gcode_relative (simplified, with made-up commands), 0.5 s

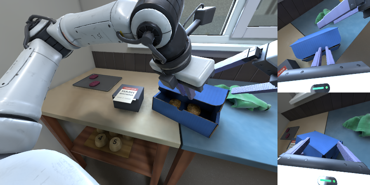R 564 -21 198, 51 58 -63, 36 -81 -46, 123. L 458 66 174, 63 -23 -74, -34 -94 0, 16. Base. Head 34 33. Camera 144 50 350, 69 48 -54, 57 -82 0

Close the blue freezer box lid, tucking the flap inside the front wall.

T1 G91 G1 X80.0 Y63.2 Z-46.6 A2.2 B9.5 C10.3 S122.7
